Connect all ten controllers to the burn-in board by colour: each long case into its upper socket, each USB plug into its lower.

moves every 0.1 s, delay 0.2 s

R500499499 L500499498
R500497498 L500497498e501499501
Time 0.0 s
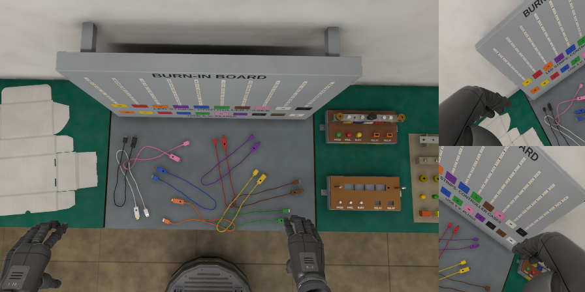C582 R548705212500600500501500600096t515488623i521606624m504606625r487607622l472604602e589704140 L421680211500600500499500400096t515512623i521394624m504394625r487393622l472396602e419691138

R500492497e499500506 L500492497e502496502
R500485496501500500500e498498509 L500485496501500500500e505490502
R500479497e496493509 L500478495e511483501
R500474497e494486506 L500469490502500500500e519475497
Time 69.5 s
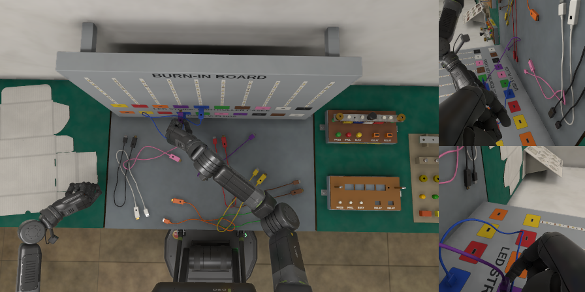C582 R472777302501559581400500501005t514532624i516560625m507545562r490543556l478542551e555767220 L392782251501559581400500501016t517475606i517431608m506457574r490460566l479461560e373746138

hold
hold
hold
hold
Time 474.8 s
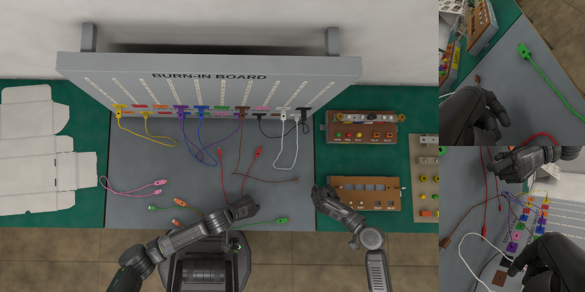C582 R594782247501559581400500501016t515525624i515569625m506543574r490540566l479539559e618737135 L529817230497598521401500487016t517476606i517432607m506457574r490460566l479461560e438781184

Lm500500501
hold
L499502501t501495500i501505500
L499506501
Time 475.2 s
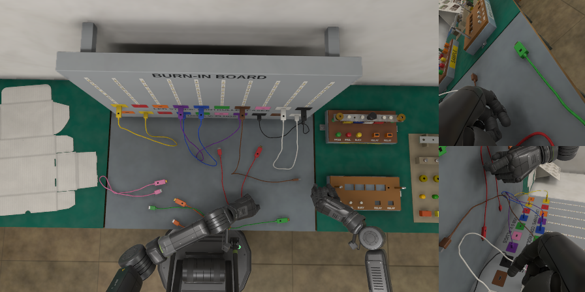C582 R594782247501559581400500501016t515525624i515569625m506543574r490540566l479539559e618737135 L529818229497598521401500487016t517475606i517431608m506457574r491460566l479461560e438781184

L499509501i500505500
L499510500t500498500i500504500
L499509500
L499509500t500498500
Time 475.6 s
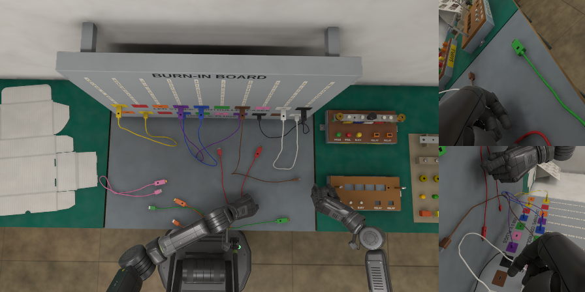C582 R594782248501559581400500501016t515525624i515569625m506543574r490540566l479539559e618737135 L529821230497598520401500487008t518470606i518437608m506457575r491460566l479461560e438781184

L499506501t500501500
Lt500498499i500504499m500500498r499499498l500500499
L498502500500499500500t500496498i501506498m500500497r500500497l500500497
Lt501494498i501506498m500500497r500500497
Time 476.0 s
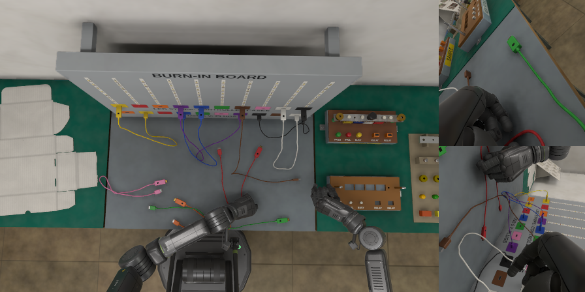C582 R594782247501559581400500501016t515525624i515569625m506543574r490540566l479539559e618737135 L529824230497598521401500487006t518469606i518439607m506457575r491460566l479461560e438782183

L498501500t500500501i499497502m500500502r500500502l500500501
Lt500500502i500499503
Lt500498502i500502503
Lt500497501
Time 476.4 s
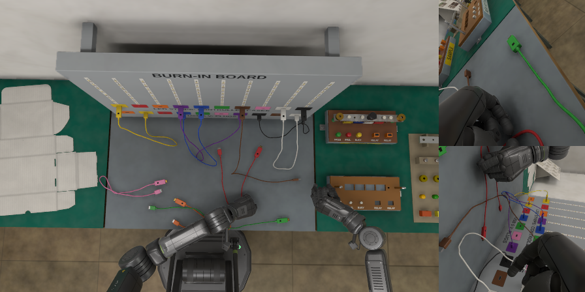C582 R594782247501559581400500501016t515525624i515569625m506543574r490540566l479539559e618737135 L529824230497598521401500486000t518465605i519443606m506457573r490460565l479461558e438782183

Lt500496500i500504501
Lt499496500i500505500
Lt500496500
Lt500496500i501504500
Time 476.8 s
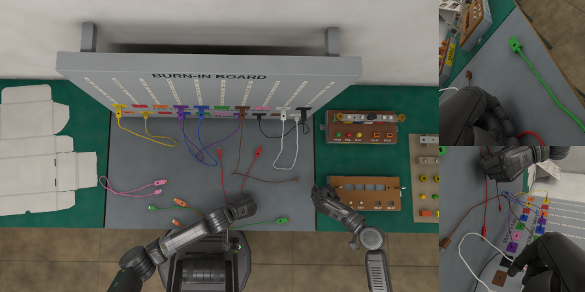C582 R594782247501559581400500501016t515525624i515569625m506543574r490540566l479539559e618737135 L530823230498598521401501486000t518462607i519446608m506457574r490460566l479461559e438782183

L497499500t500496499i501504499
L497495500t500495499i501505499
L498490501t500497498i500503498r500500499
L499486501t501492495i501508495m500500497r500500497l500500498
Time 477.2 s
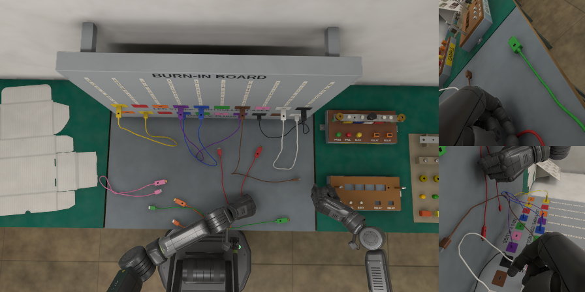C582 R594782247501559581400500501016t515525624i515569625m506543574r490540566l479539559e618737135 L529823230497598521401500486000t518460608i519447609m506457574r490460566l479461559e438782183

L500489501t501491494
Lt501492495i501507496m500500497r500500497l501500497
Lm500500497r500500497
L499499500m500500497r500500497l501499498
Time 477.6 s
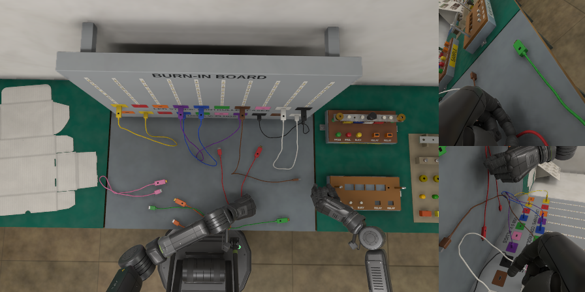C582 R594782248501559581400500501016t515525624i515569625m506543574r490540566l479539559e618737135 L529819230497598521401500486000t517460608i519448609m506457572r490460564l479461558e437781184

Lm500500497r500500497l500500498
L499493500501501500500t501490494i502509494m500500497r500500497l500500498
L498482501502501500500m500500497l500500498
L498468502503502500500m500500497r500499497l500499498
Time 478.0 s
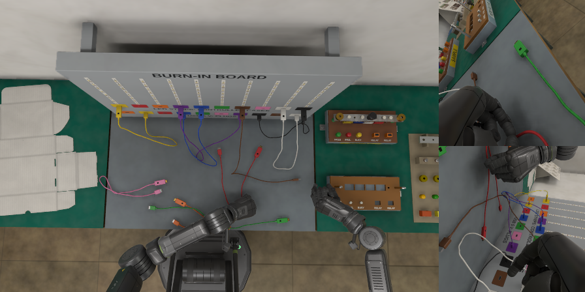C582 R594782248501559581400500501016t515525624i515569625m506543574r490540566l479539559e618737135 L529819230497598521401500487000t517459608i519448609m506457568r490460560l479460554e438781184

L498459503504502500500i502510494m500500497l500499498
L498451503506503501500
L498444504508503501500m500499498r499499499l500499499e501484527
L498440504508504501500l500499499e501480532
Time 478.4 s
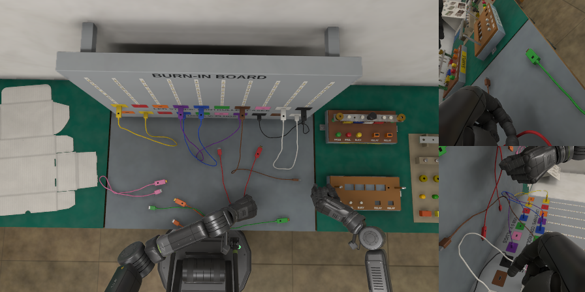C582 R594782247501559581400500501016t515525624i515569625m506543574r490540566l479539559e618737135 L529807231498597525401501489000t517459608i519448609m506457564r490459557l479459552e437780186

L498439504509504501500m500499499r500499499e503478532
L498440504509504500500t501488493i502510493r500498499e503473535
L497439505510504500500t501489493i502509494e504470536
L496440507509505501500e502464538
